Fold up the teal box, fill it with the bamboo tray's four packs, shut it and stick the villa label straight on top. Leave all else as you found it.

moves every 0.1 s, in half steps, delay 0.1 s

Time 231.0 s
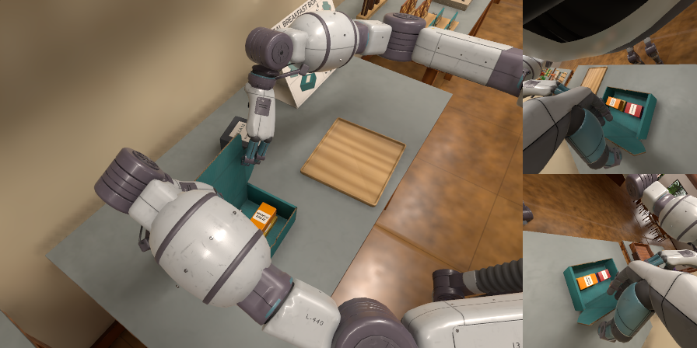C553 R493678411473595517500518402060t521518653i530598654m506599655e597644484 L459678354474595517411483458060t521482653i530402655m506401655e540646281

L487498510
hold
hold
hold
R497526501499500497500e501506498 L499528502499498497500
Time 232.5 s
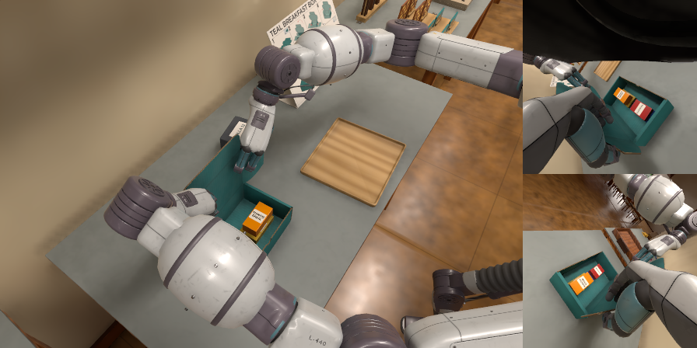C553 R492687409476596515467507406022t522542650i530578651m506589653e602650486 L459688354476596514431493428048t520476652i530410654m507403654e542655278

R510494487491528505500m500490499e518498514 L517496496508470497500t502490499i500504500m499506500
R508494486494526504500t501506499i500498501m500495500 L516496498508472497500t502489499i500505500m500506500
R509494484494524504500t501505500i500498501m500494500 L515498500509476495500t502489498i500505499m500507499
R507498483494520504500t501503500i500499501 L514500502508480497500t502488498i500506499m500507499e514520467
R505498485496516505500t501503500i500499501 L516500503507484499500t502488498i500506499m499507499
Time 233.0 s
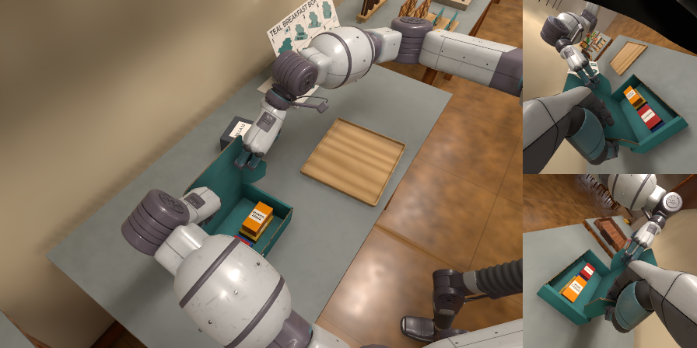C553 R494686406476596515446499416003t522550649i529570651m506577652e606650490 L463687354476596515450500414033t520468652i530417653m507410654e546663268

R504496486498512504500t501501500i500501501m500497500 L515498505504488500500t502488498i500505499
R504498486498508504500t501502500i500500501 L515500505504490500500t502488498i500505499m500505499
R505498485500506504500t501505499i500499500 L514500504504492500500t502488497i500505499m500505499
R502500486500506504500t502509497i500497499m500498500 L514500504504494502500t503488497i500505499m500505499
R503500484501506503500t503518494i500492497m500496499 L513498506504494502500t502488497i500505500m500505500
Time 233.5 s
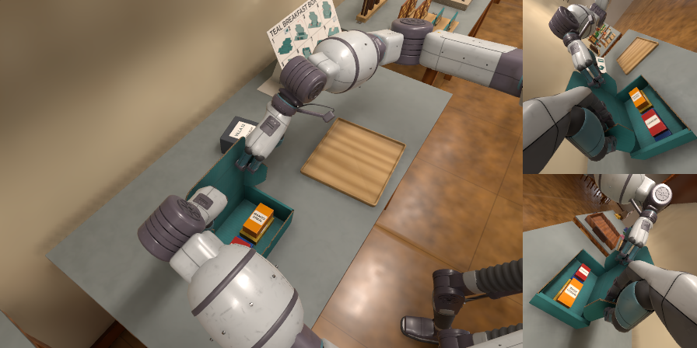C553 R495686403474595516439496421003t521547650i529569652m506573652e607651490 L466687354474595516458503409014t521457651i530426652m506419653e549667262

R504500486499504502500t503516494 L513500506504494502500t502489497i500505499m500504500
R502500490499502502500t502516494i500491497m500496499 L509500504t502489497i500506499m500504500
Rt502514495i500492498 Lt502487496i500506498m500504499
Rt502513496i500493498m500498500 Lt502485495i499507498
Rt502515494i500492497 Lt502484495i499508498m500503500
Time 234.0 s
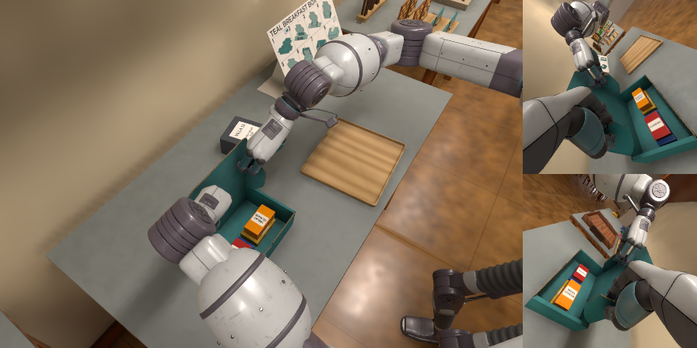C553 R496686401473595516436495423000t522550650i530568652m506569652e607652489 L468686355472595516461505408004t522453650i530430652m506426652e551669259

Rt503522491i499488495m500496499 Lt503483494i500510497
Rt503523490i499487494 Lt503482493m500504499
Rt503524490i499486494m500495498 Lt503480493i500512496m500505499
Rt503525489i500485494 Lt503479492i499512496m500504499
Lt503478491i499514495m500503499
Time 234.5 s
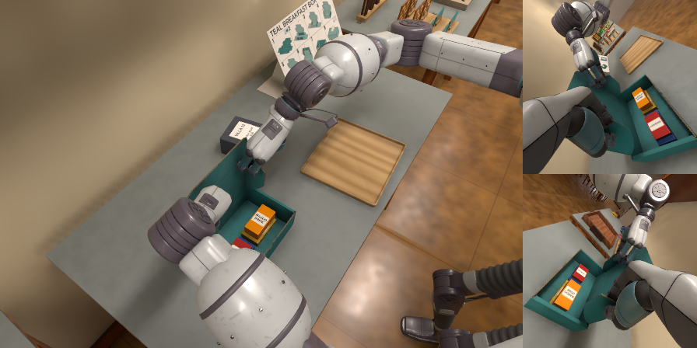C553 R496686401473595516436495423000t522550651i529568652m506568652e607652489 L468686355473595516461505408000t522452651i530430653m506432651e551669259

Lt503476490i500515494m500503499
Lt503475490i500516494
Lt503474489
Lt503473489i499517493m500502500
R502498496502500501500 L504500502501502503500
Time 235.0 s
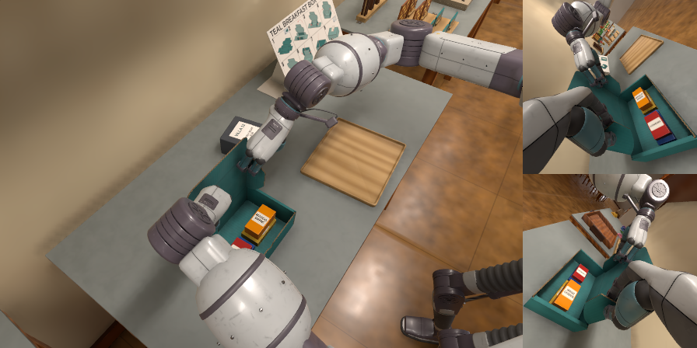C553 R496686401473595516436495423000t522550651i529568652m506567652e607652489 L468686355473595516462505408000t522451651i530431653m506435650e551669259

R512506488509500510500 L514508493506502511500
R525514478516498522500 L526518485515502522500i499518493
R536520472520498528500 L537526479520502528500
R537520470521498531500 L539526476521502531500
R536522472523500532500e513526501 L536530478521502531500
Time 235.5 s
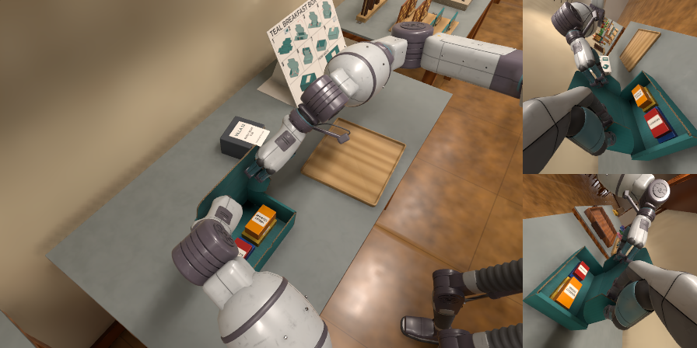C553 R500689398460588526437494423000t522550651i530568652m506567652e609655490 L472689352459588526461508408000t521451652i529432653m506435651e558677250

R533526475523500532500 L532534481521502531500
R530530476521498531500 L531538483521502531500
R527532477521498531500 L531540483521502531500
R527534477523500532500 L529544484521502531500
R525534478523500532500 L526546485521502533500e580558467
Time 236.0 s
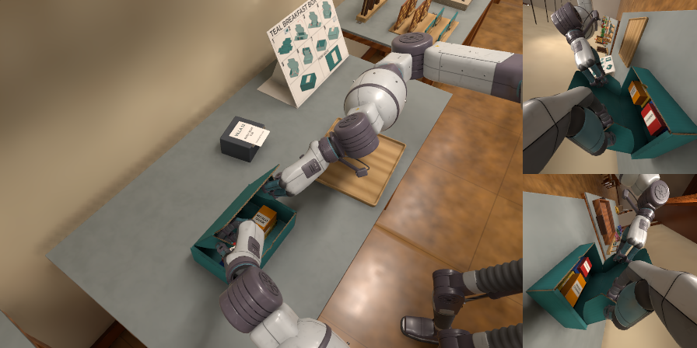C553 R507695393439568540439491421000t522550651i530568652m506567652e613664490 L479697347439568540458514411000t521451652i529432653m506435651e576692235

R522538479523498532500t502525489i500484493m500497499 L523548486521502533500e580558476
R521540483523500532500 L520548489521502533500e578562490
R520542485523500532500 L518550493521502531500e578568506
R517540486522500529500 L516550494520500530500t505473488i500516493
R509528489515500520500 L511538496513500521500
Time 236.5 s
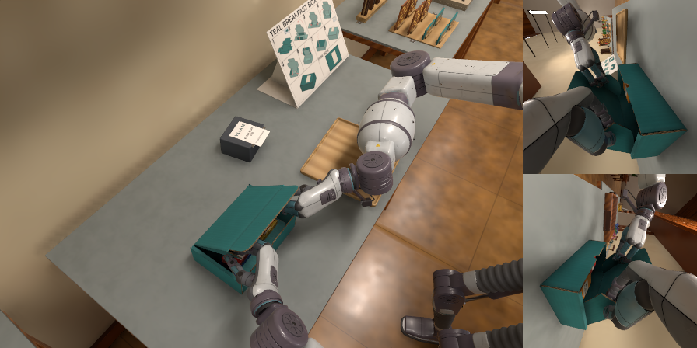C553 R512704389424541551441490420000t523550651i531567652m506567652e617678486 L483706344424541551453519414000t521451652i529432653m506435651e595707230

R503512493
hold
R499498497502498501500 L500506504499500502500
hold
hold
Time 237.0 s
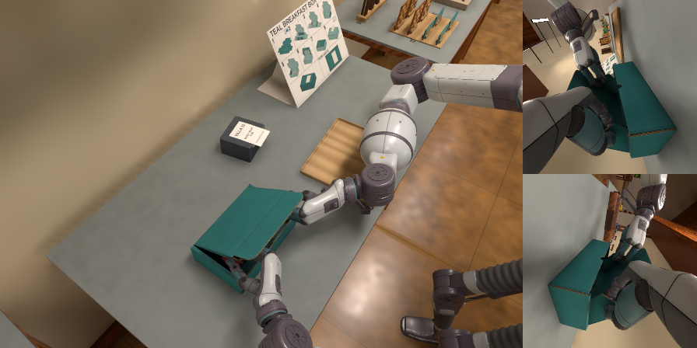C553 R513706389422534552442490419000t523550651i531567652m506567652e619682484 L484708343421533552452520415000t521451652i531432653m506435651e602713232

Lt504476490i499514494
L499506502t502490497i499506498m500501500
L499504502t500501500i500499500m500499500
L497504501
L497502501
L499500497498502499500
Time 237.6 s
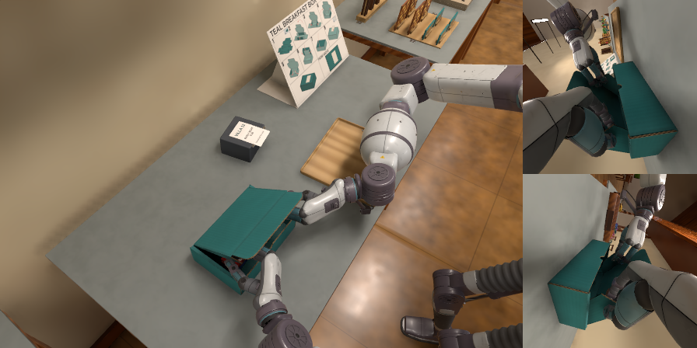C553 R513706388421534552442490419000t523550651i531567652m506568653e619682484 L484708343422533552452520415001t520455652i531431653m506434651e602713232

L511494490497506497500t501499499i500498500m500498500
R498502499 L521488481494508493500t501500499
L533482473493512491500t501504500i500494501m500494501
L536478468491516485500t501503500i500496500
L519480462487518479500t501506501i500493501m500492502
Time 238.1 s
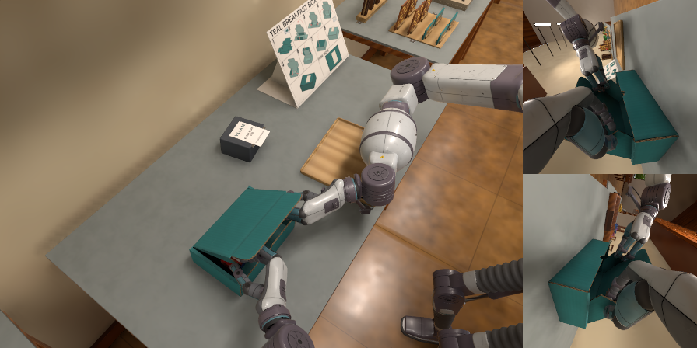C553 R513706388421534552442490419000t522550651i531567652m506569653e619682484 L489706339427539556447519417009t521459652i531427654m506430652e602710228

L494484463486520472500t500508501i499492501m500491502
Rt501519492i498489495m500497499 L475488463485520469500t500506501m500492502
Rt500516494i498491496m500498499 L467488461484518467500t500501500i499499500m500497501e428440501
Rt501519492i498489495m500496499 L464476458482510466500t500502500i500497500m500496501
Rt502522491i499487494m500495498 L466462459483500469500t500501500i500499500m500498500
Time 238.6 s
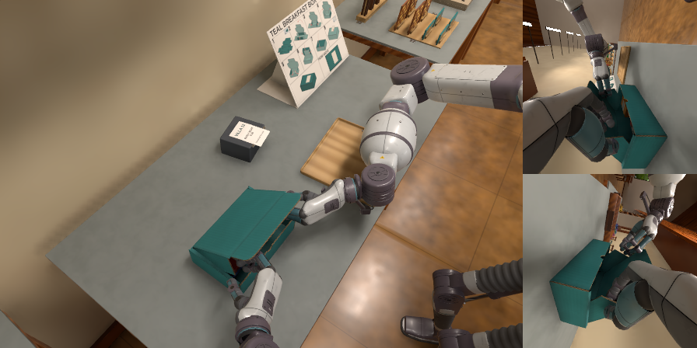C553 R513706388421534552442491419000t521550651i530567652m506570653e619682484 L487703330448562559440523424024t521465653i530420655m506420654e591698223

Rt503525489i500485493m500494497 L473450467486490477500t500505500i500495500m500495500
Ri500485494m501493497 L479444473488482482500t500502500i500499500m499499500
Rt504525489i500484493m501492497 L484440478490476487500t500504500i500496500m499495500
L486440481492474488500t500501500i500498500m499497500
L490444487492474488500t500505500i500495500m500494500
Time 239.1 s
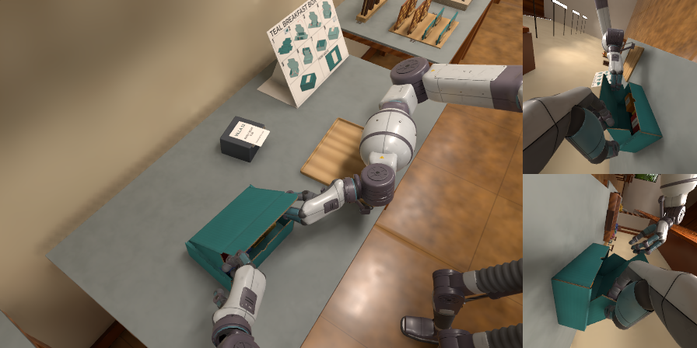C553 R513706388421534552442491419000t521551651i529567652m506570654e619682484 L481690322454576546454524414034t521469653i530415655m506414654e581685221

L493446497495474487500t500502500i500499500m500499500
L497448507496474485500t500505500i500496500m500497500e488464488
L503452514496474483500t500502500i500498500m500499500e486464492
L506454527499472482500t500505500i500495500m500496500e484470497
Rt503522491i500485494m500493498 L511460535500472480500t500501500i500499500m500499500
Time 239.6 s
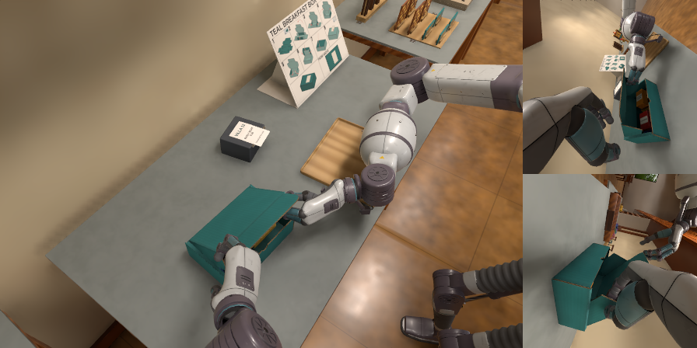C553 R513706388422534552442491419000t521551651i529567652m506570654e619682484 L481678322456584531479524405043t521474653i530410655m505410654e578676217

Rt502518493i500488495m500495498 L513462545501470478500t500504500i500496500m500496500
Rt503521492i500486494m500494497 L517460551503470477500t500502500i500499500m500498500
Rt503520492 L519466556503468477500t500505500i500496500m500495500
Rt502518493i499488495m500495498 L519472556503468477500t500501500i500499500m500499500
Rt502521491i499486494m500493497 L520478559504468480500t501504500i500496500m500496500
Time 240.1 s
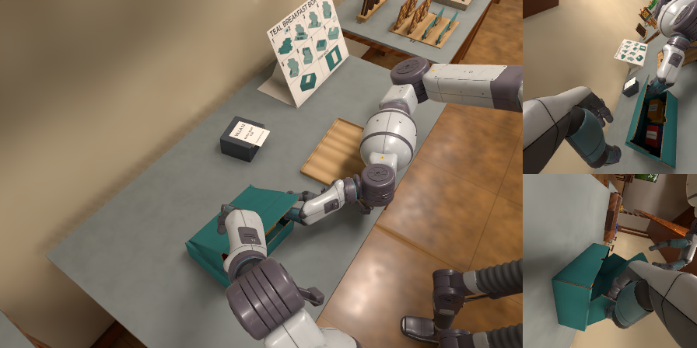C553 R513706388422534552442491419000t521551651i530567653m506570654e619682484 L485669333466592521510526404053t521479653i530405655m505405654e572671221

Rt503524490i499484493m500492497 L519486561504468480500t501501500i500499500m500499500
Rt504525488i499483492m501492496 L520492563504466482500t500505500i500496500m500496500
Rt504526488i499482492m501491496 L521502566503466484500t500501500i500499500m500499500
Rt503520492i499486494m500493497 L522512569504466486500t500504500i500496500m500496500
Rt502518493i500487495 L524520569504466486500t500501500i500499500m500499500
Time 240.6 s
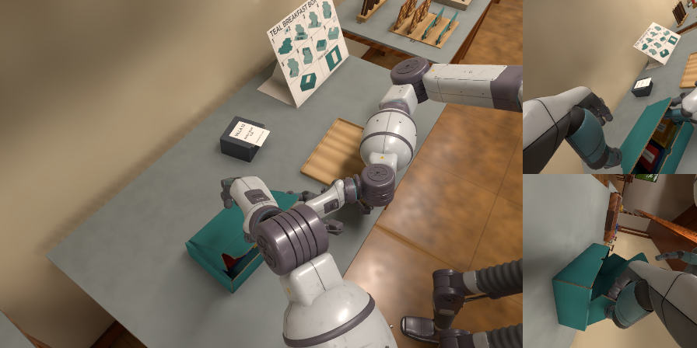C553 R513706388422534552442491419000t521551651i530567653m506570654e619682484 L491667349476596515541524412060t521482653i530402655m505401654e565670229

Rt502517493m500494498 L524528571504466486500t500504500i500496500m501496500
Rt503519493m501493498 L525530574503464488500t500501500i500499500m501499500
Rt502518493 L522534575502464490500t500504500i500496500m500496500
Rt503519492 L523532573502466490500t500501500i500499500m500499500
Rt503522490i499485493m500492496 L521530568502468490500t500504500i500496500m500496500
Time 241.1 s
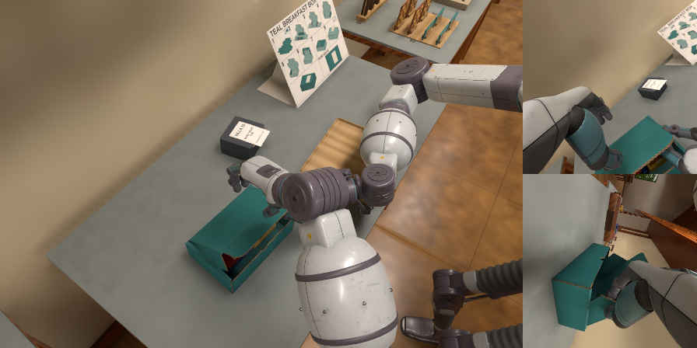C553 R513706388422534552442491419000t521550652i530567653m506570654e619682484 L497674367482598512569521430068t521486653i530398655m506397654e560676244

Rt503525489i499483492m500491496 L518526558501472492500t500507500i500493500m500494500e484516563
Rt504526489i498482492 L513516536500482496500t500510500i500490500m500491500
Ri498482492 Lt500511500i500490500m500490500
Rt504526488 L500500500t500509500i500491500m500491500
hold
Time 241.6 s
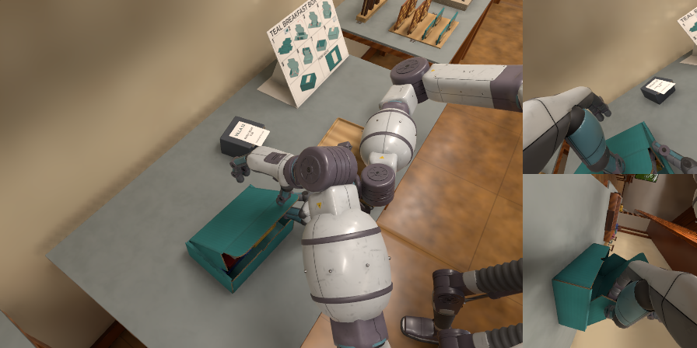C553 R513706388421534552442491419000t521551651i528567653m506570654e619682484 L500678376486599509580517443091t521498653i530386655m506386655e557680257

Rt504524490i500484493
Rt503517493i500488495m500494497
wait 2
L500502500
L500502500
hold
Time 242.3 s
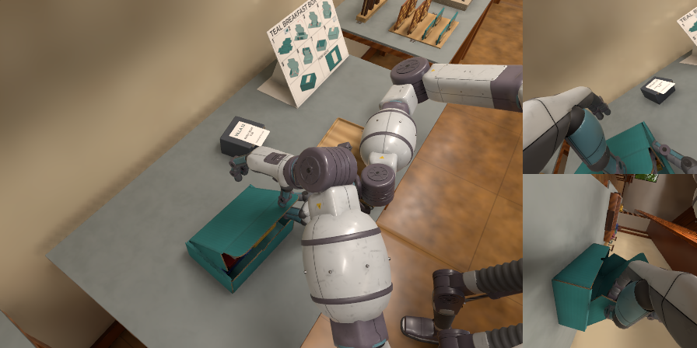C553 R513706388422534552442491419000t521550651i529567653m505570654e619682484 L500678376486598510580517443099t521502653i530382655m506382654e557680257

hold
R499500502t502513496i500491497m501495498
R501500503t501505499i500497499m500498499
R501498503t500499500i500501500m500501500
R503498503t500501500i500499500m500499500
R503498503t500500499i500499500m500499500
R506498502i500499499
R516492494497496497500t500499499i500501499m500501499e500486509
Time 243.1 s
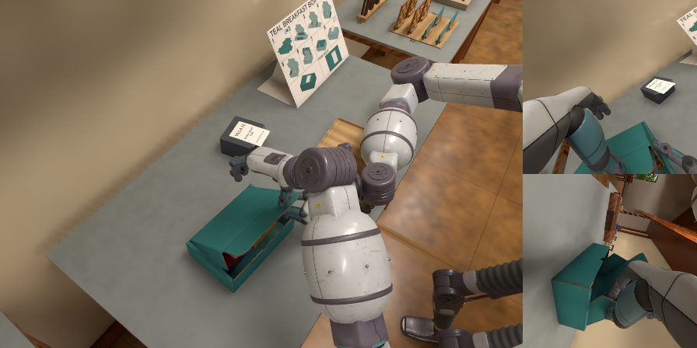C553 R513705389422534552442491419001t520549652i529569654m506571655e619682485 L500679376486598510580517443099t521502653i530382655m506382654e557680257

R531484485494492493500
R542478479490486489500t500496500i500504500m500505499
R547476481486484487500i500504500m500503500
R543478501481482483500t501493501i500508500m500506500
R537486520476480479500t501490501i501510501m500507500 L500500500t500501500
